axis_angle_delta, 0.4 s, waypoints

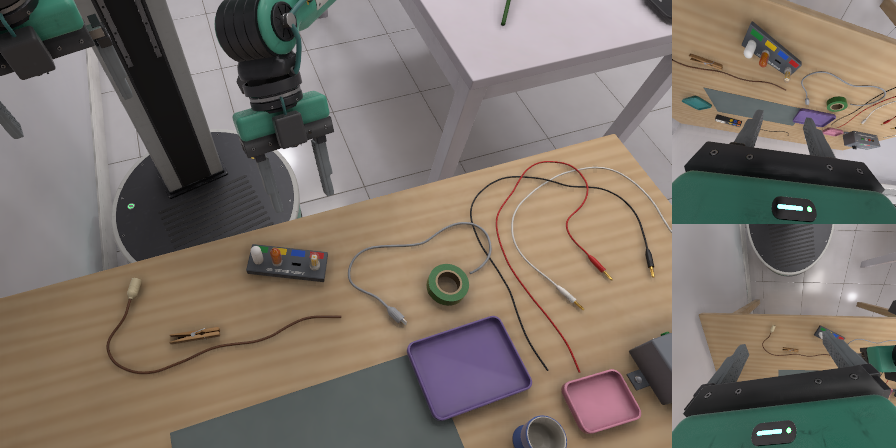R 408 -116 301, 0 0 -100, 0 100 0, 110. L 557 89 169, 57 -7 -82, 12 99 0, 60. Camera 874 -44 684, -43 25 -87, 49 87 1

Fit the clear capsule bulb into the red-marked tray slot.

done
